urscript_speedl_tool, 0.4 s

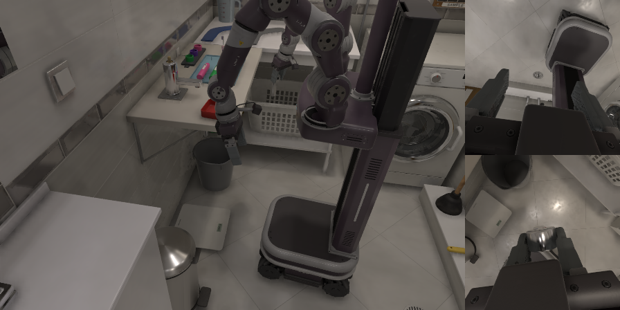R 224 678 1483, -15 96 23, 77 -3 64, 39. L 27 625 821, 27 96 -6, 18 1 98, 94. Base. Camera 1491, 0 62 79, 100 -1 0

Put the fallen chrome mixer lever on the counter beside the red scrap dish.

speedl(in_tool([0.014, 0.000, -0.050, 0.00, 0.00, 0.00]), a=5) # right
rq_move(177) # right
speedl(in_tool([-0.014, -0.001, -0.051, 0.00, 0.00, 0.00]), a=5) # left
rq_move(0) # left
set_base([0.000, 0.000, 0.000])
